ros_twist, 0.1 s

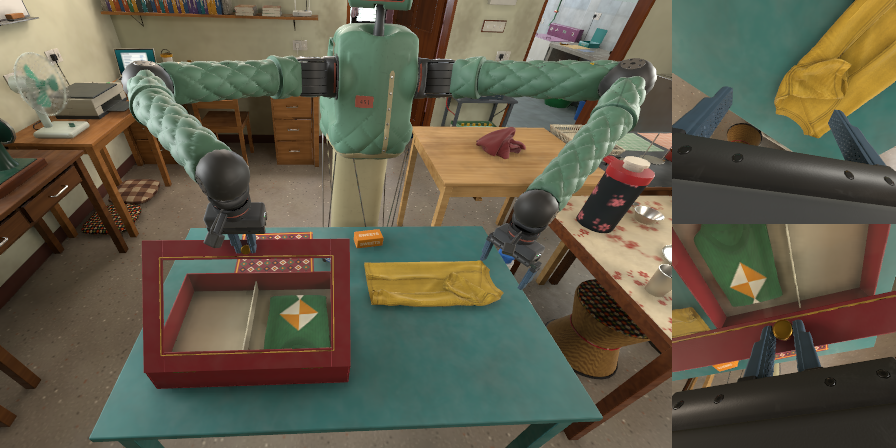R 800 -380 323, -18 0 -98, 0 -100 0, 21. L 756 286 182, 0 0 -100, -88 -48 0, 110. Base. Camera 1324 -220 813, -77 6 -63, 5 100 3

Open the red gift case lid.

right_twist: {linear: {x: 0.129, y: 0.003, z: 0.065}, angular: {x: 0.02, y: 0.19, z: 0.00}}
right_gripper: {position: 0.000}
left_twist: {linear: {x: 0.000, y: 0.000, z: 0.000}, angular: {x: 0.00, y: 0.00, z: 0.00}}
left_gripper: {position: 0.110}
cmd_vel: {linear: {x: 0.000, y: 0.000}, angular: {z: 0.00}}
